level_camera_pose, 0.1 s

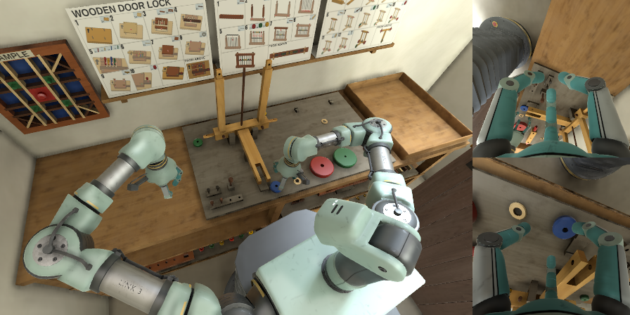R 219 893 501, 0 100 7, -99 1 -13, 76, tips 0 -46 147, 40 23 147, -40 23 146. L -211 706 360, 0 100 0, -96 0 29, 27, tips 0 22 146, 19 -11 146, -19 -11 146. Base. Camera 1780, 1 83 56, 100 -2 0
R555723375500600507401501487076t500500500i500500500m500500500 L447676340500600500404500529027t500500500i500500500m500500500 B500500500

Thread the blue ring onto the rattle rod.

R553724372500600501400500495076t500500499i500501499 Lm501500500
